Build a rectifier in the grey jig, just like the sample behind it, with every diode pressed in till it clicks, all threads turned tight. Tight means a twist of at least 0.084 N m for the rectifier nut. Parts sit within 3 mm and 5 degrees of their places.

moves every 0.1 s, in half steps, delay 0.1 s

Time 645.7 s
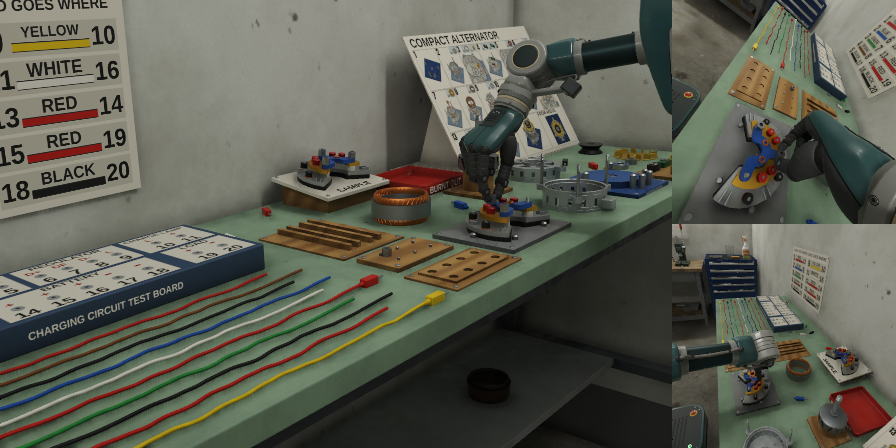C515 R562578574501600501413501451001t514535624i516558625m506544566r491540558l479540552e648514551

R500500496500580500500m500500497
R500500496502574500500m500501498r500501499l500501499
R502500496502570500500
R502500496500566500500
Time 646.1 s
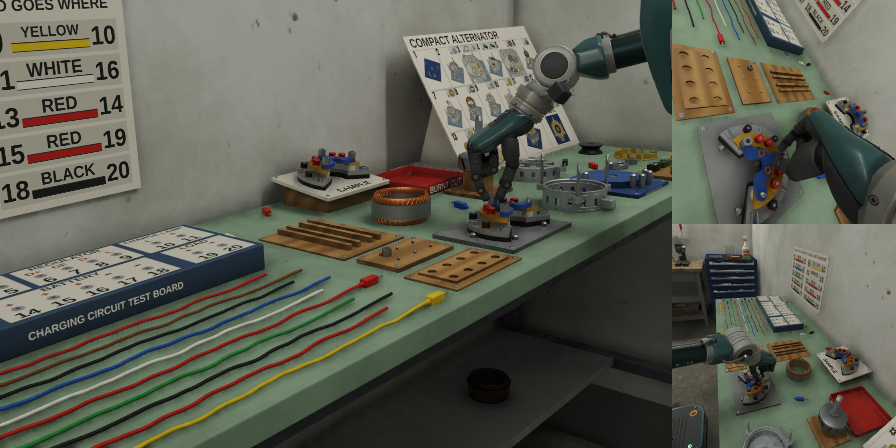C515 R561578574501600500401501514001t514535624i516558625m506545563r490542557l478542551e660508548

R500500496500566500500r500502499
R500500494500572500500e506526492
R500500494502578500500e497552488
R500500496502586500500e483566489
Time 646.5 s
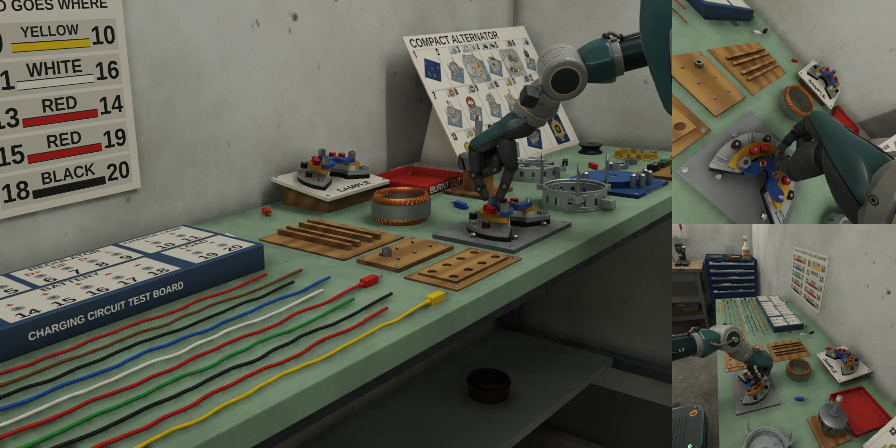C515 R562578574501600500421501561001t514535624i516558625m506545563r490543556l478542551e661513547

R500500498502600500500
R500500498502612500500
R500498498502606500500
R500498496500588498500e426548504
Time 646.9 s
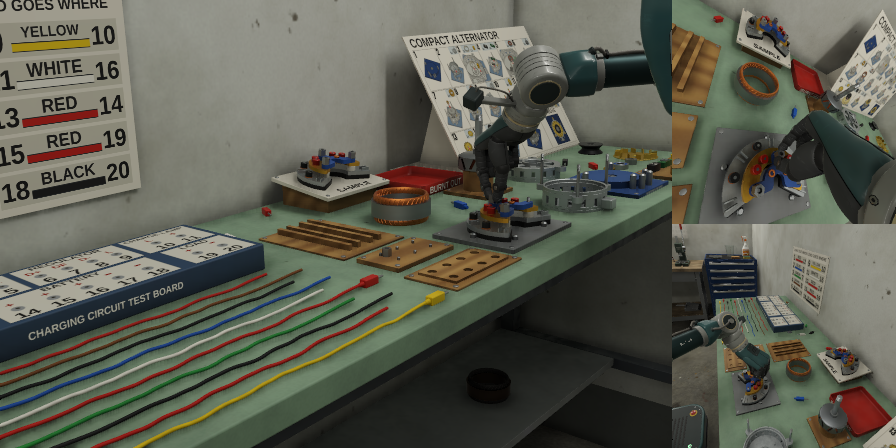C515 R562578574499600500483500599002t514535624i516558625m506545563r490543556l478542551e650528546

R500498496500556498500
R500498496500526498500t503509497i502491497
Rt501503499i500497499
R500498496500496498500t500499500i500501500
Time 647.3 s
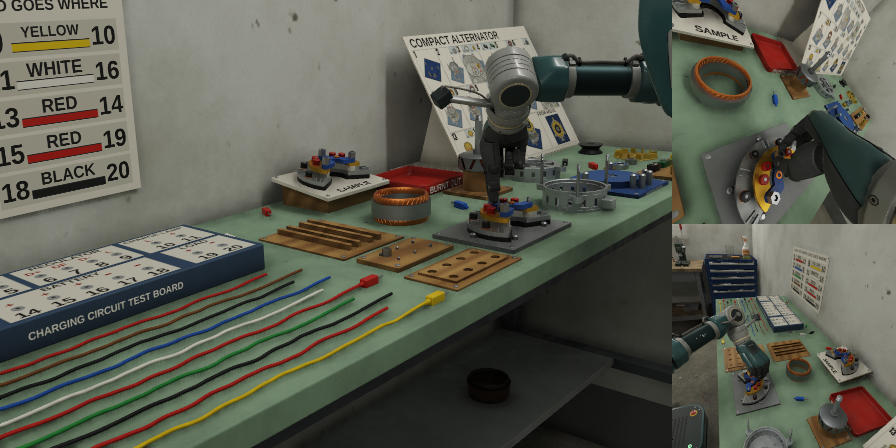C515 R562578574500600500509500600002t514535624i516559625m506545563r490543556l478542551e643531546

R500498496500478498500t500499500
R500498498500456500500t500498500i500501500
R502498498498424500500t500498500i500502500
R502496498498398500500t500496500i499503500
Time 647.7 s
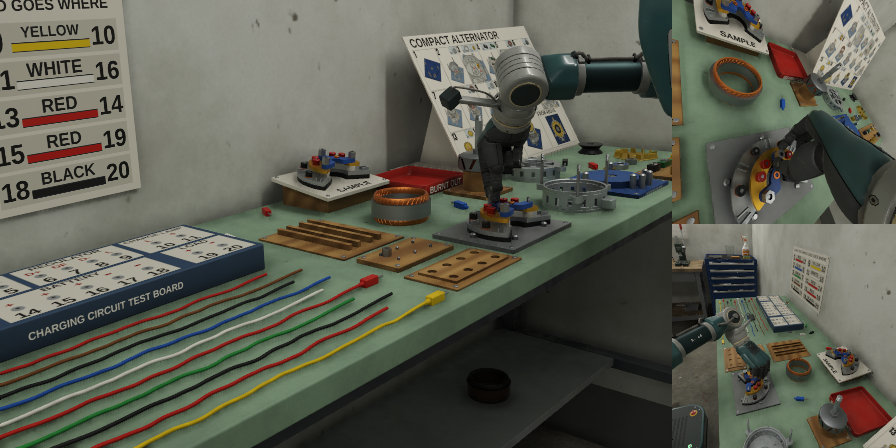C515 R561578574501600500477500597005t514533624i516561625m506545563r490543556l478542551e651526546

R502496496500392500500t500497500e570422500
R500496496500396502500m500500502r500499502l500499501e548416506
R498496498498406502500m500498504r500498504l500499504e526426509
R500496500498420502500t501499500m500499503r500499503l500499503
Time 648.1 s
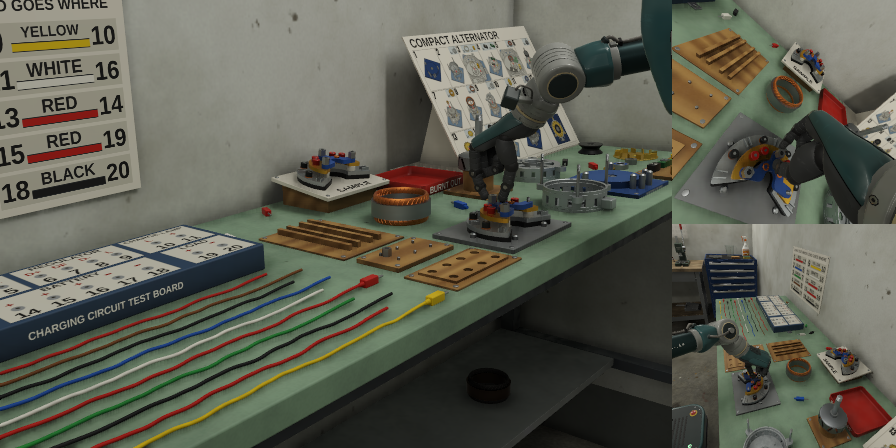C515 R562578574501600500417501555009t514530624i515564626m506544565r490542558l478541552e661510547

R500498500498430502500m500499507r500498506l501499505
R502498500500434502500r500499505l501499504
R500496498500432502500i500501500m500500504r500499505l500500503
R498498496500430500500m500500502l500500502e476508509
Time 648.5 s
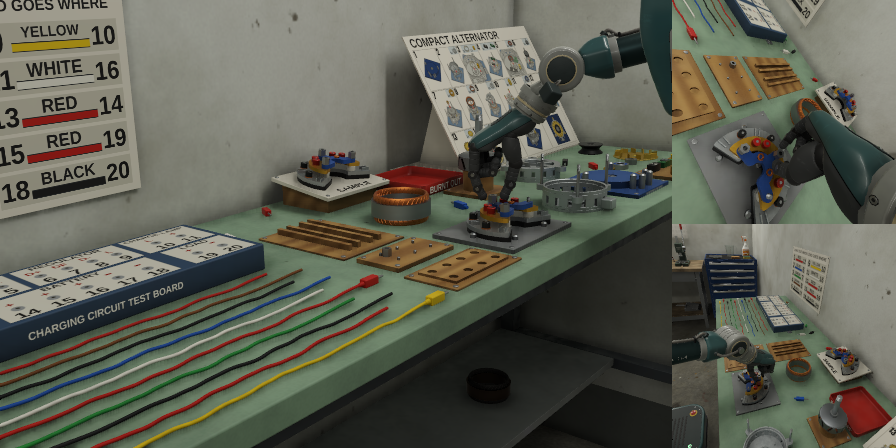C515 R562578574501600500401501515009t515529624i515564626m506543571r490540563l479540557e661508548

R498498496500428502500m500500502r500500502
R498498496498418502500m500500502
R500498496498402500500i500499500m500500502l500500501
R498498496500388500500
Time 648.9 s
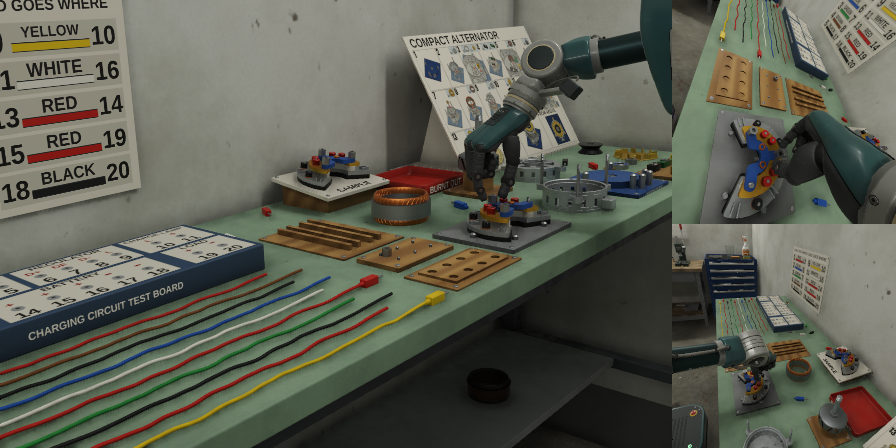C515 R562578574500600500409500459010t515529624i515565626m507543573r490540566l478540558e654511550

R498500496500382500500e391524522
R500500496500384500500l501499501
R502498496500398498500
R502500496500422498500t500504500i500495500
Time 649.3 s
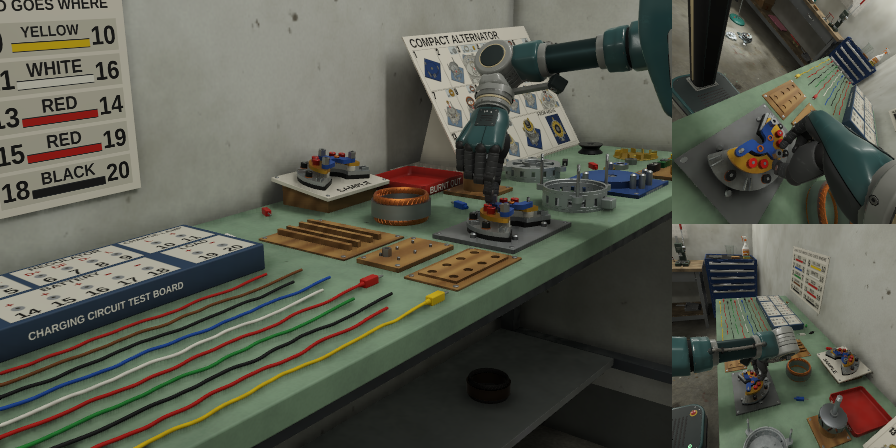C515 R561578574499600500469500405009t515529624i515564626m507543574r490540566l479539560e634517554

R502502498502454498500t500505500
R502502498502480498500i501494500
Rt500504500i501494500
Rt501500500i500498499
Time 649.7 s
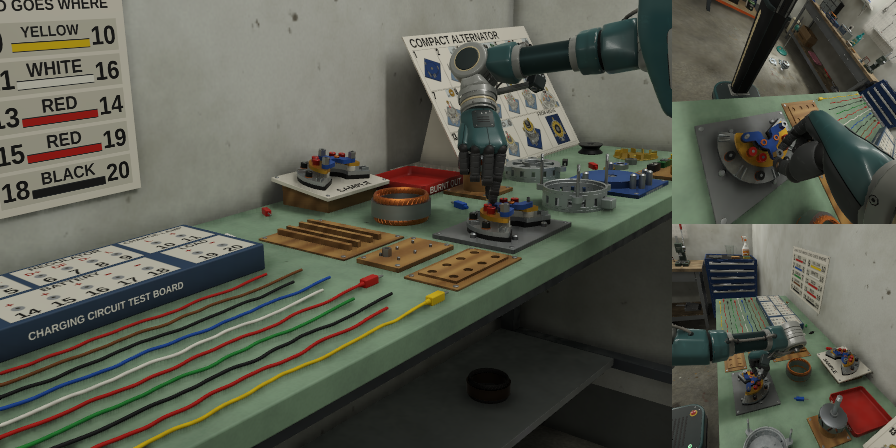C515 R561578574500600500498500400003t515533624i516559626m507543574r490540566l479539560e624517555

Rt501504499i501494498r500500499l500500499
Rt501509497i501490496m500500497r500500497l500500497
Rt501511496i502488496l501500497
R502498498m500500497r500500497
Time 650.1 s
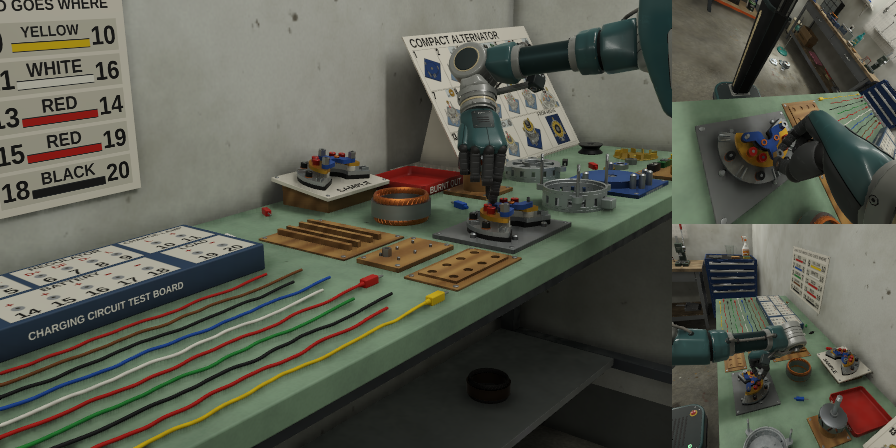C515 R561579574500600500498500400001t515534624i516558626m507543572r490540564l479539558e623517555

R502498498500520500500t501510497i502488496m500500497r500500497l501501497
R502498498500546500500m500500497
R504498498502578500500m500500497r500500497l500500498e572494496
R504498498502604500500t502511497m500500497r500500497l500500498
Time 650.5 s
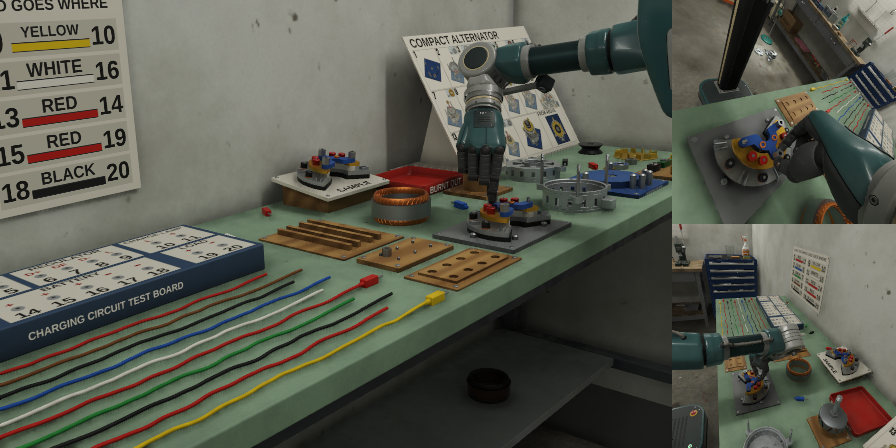C515 R561579574501600500467500406001t514534624i516557625m507543568r491540560l479540555e632517554

R504498498502618500500
R502498496500622502500m500500497r500501498l500501498
R502498496500608502500e587466482
R502498494500590502500
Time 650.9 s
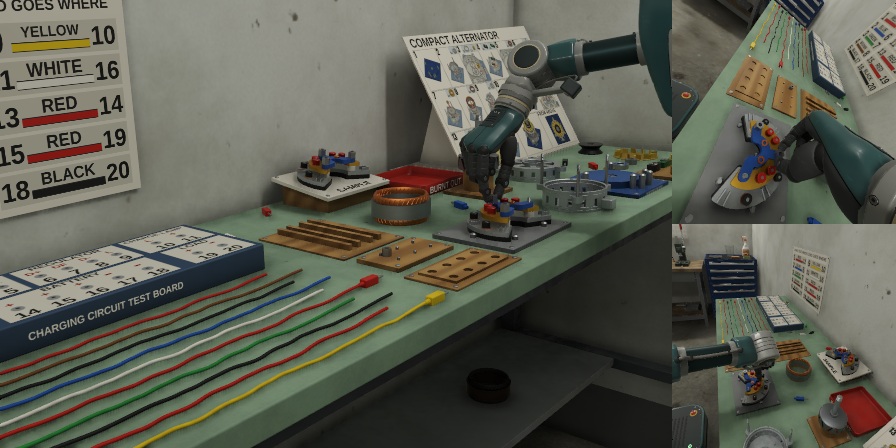C515 R562579574501600500408501461001t513535624i516558626m507544565r491541558l479540552e653512550

R500500494502580500500t504510497m500501498r499501499l500501499
R502500494502574500500
R502500494500570500500
R500500492500566500500m500501499r500501499l500501499
